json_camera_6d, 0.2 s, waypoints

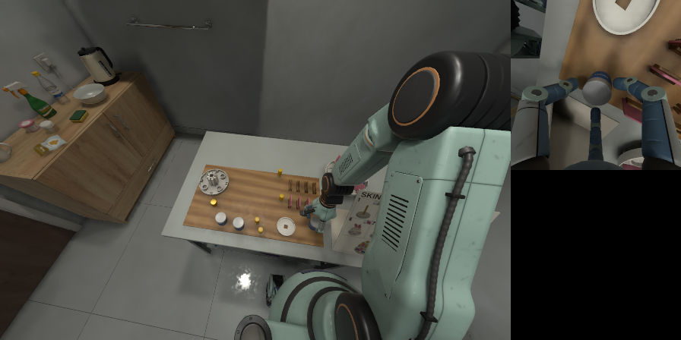R 260 217 717, 1 69 72, 22 -71 67, 59, tips 0 -37 147, 32 19 147, -32 18 147. Base. Camera 1559, 0 -56 -83
{"arm": {"position": [0.260, 0.217, 0.717], "rotation": [-0.975, -0.154, 0.162, 0.223, -0.706, 0.672], "gripper": 0.059, "thumb": [0.000, -0.037, 0.147], "index": [0.032, 0.019, 0.147], "middle": [-0.032, 0.018, 0.147]}, "base": [0.000, 0.000, 0.000]}

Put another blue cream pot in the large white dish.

{"arm": {"position": [0.260, 0.224, 0.726], "rotation": [-0.975, -0.155, 0.162, 0.224, -0.707, 0.670], "gripper": 0.060, "thumb": [0.000, -0.038, 0.147], "index": [0.033, 0.019, 0.147], "middle": [-0.033, 0.018, 0.147]}, "base": [0.000, 0.000, 0.000]}
